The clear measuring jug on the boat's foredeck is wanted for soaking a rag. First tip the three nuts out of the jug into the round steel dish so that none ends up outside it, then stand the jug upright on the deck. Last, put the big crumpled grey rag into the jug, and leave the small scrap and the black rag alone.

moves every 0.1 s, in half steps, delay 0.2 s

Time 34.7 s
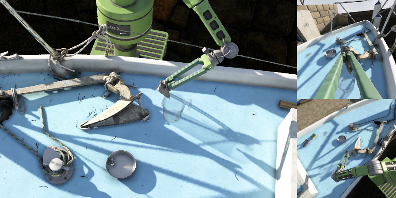C557 R542858507416544468464499593004e549777594

R509500489
hold
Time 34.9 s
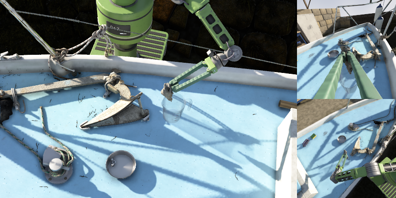C557 R546858503415540466462500593004e552784593

R500500500
hold
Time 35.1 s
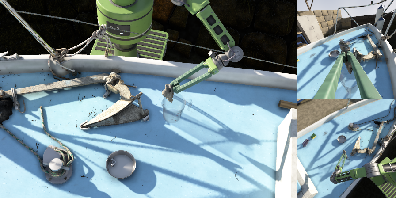C557 R546858503415539464461500592004e553787593

hold
R502510501
R504522501
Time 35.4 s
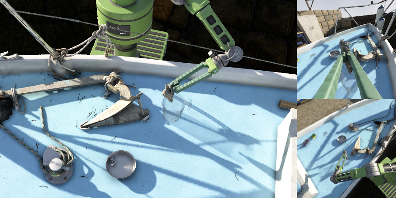C557 R546858503415539464461500592004e553786593

R509542502
R512560505
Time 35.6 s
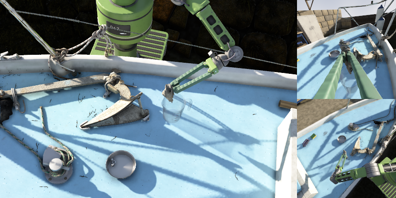C557 R547859503415539464461500592004e553787593

R513570506
R515574507
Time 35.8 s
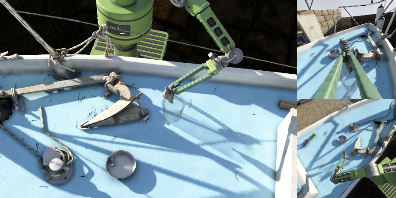C557 R547863503415539465461499592004e554790593

R513570506
R512560505
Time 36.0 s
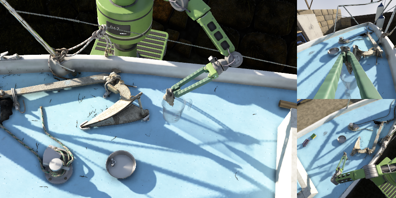C557 R549871504415539465461499592004e556797592

R510548503
R509538502498500499538
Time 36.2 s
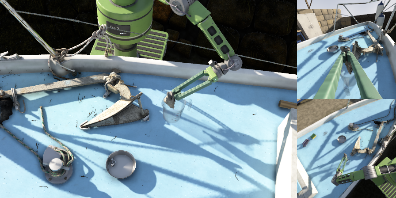C557 R550879504415539465461499592004e557804592

R504526501
R502516501
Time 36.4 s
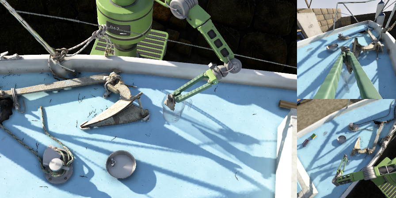C557 R552884505415539465461500592004e558809592

R502506501
hold
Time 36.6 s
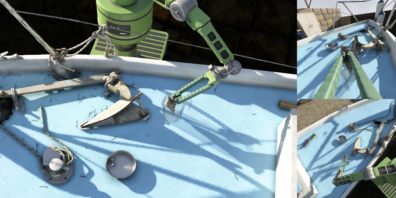C557 R552888505415539465462500592010e559812592

hold
hold
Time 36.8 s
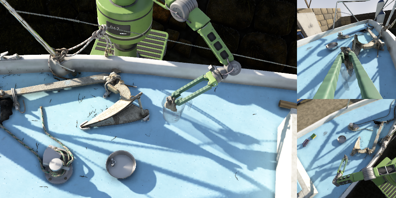C557 R552888505415539464462500592023e559813592

hold
hold
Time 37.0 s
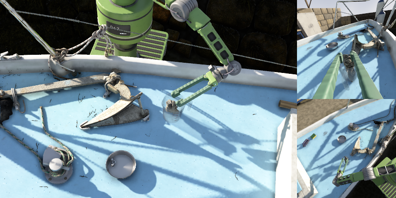C557 R552888505415539464461500592035e559813592

hold
R503494500
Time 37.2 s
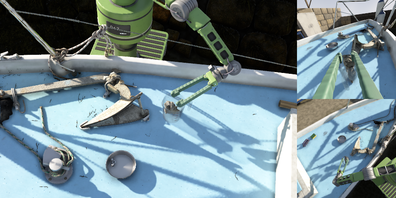C557 R552888505415539464461500592042e559812592

R504484501500500500516
R509470505501500498500
R513458506503500497540
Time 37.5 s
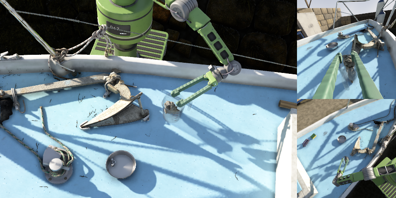C557 R552888505415539464461500592042e559812592

R519444508504500493500
R525434511506500487540
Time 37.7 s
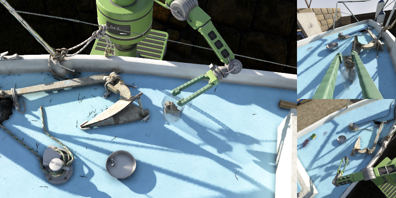C557 R553885505415539464461500592042e559810593

R533428514509500479540
R534426515511500475535
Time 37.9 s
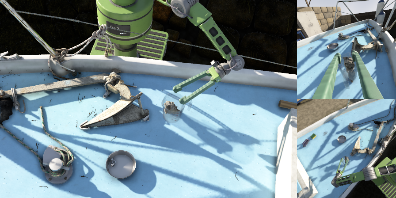C557 R555879506416542465461500592056e559804594

R531436513509502476500
R525448511508502481500
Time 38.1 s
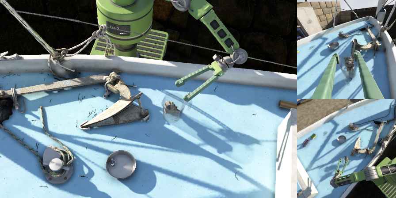C557 R559871508420549466461500592074e558795595

R518464507509500486500
R510476506505500491500
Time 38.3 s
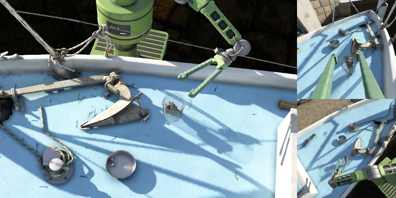C557 R563864509425557468461501592092e556786597

R506490502
R503498500
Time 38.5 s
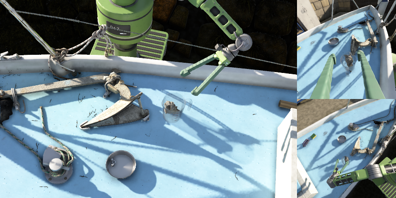C557 R565859510428563469461500592100e555781597

hold
hold
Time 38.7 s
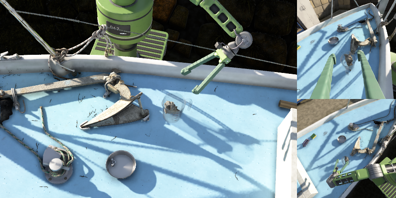C557 R565858511429564470461500592100e554780598

hold
hold
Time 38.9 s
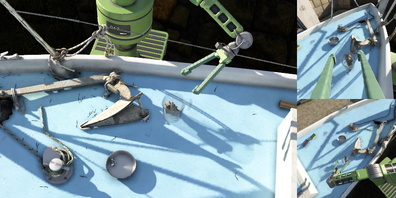C557 R566858510429564470461500592100e554780597

hold
hold
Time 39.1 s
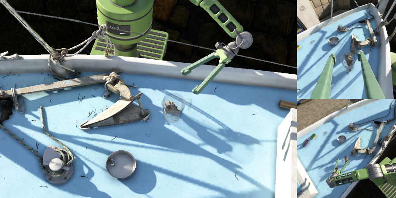C557 R565858511429564470461500592100e554780597

hold
hold
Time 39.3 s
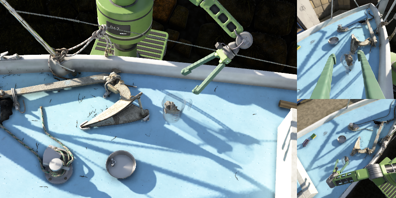C557 R565858510429564470461500592100e554780597

hold
hold
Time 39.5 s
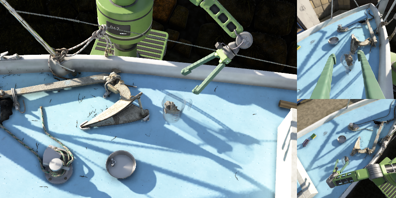C557 R565858510429564470461500592100e554780597

hold
hold
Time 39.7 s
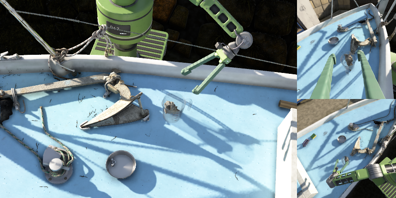C557 R565858510429564470461500592100e554780597

done
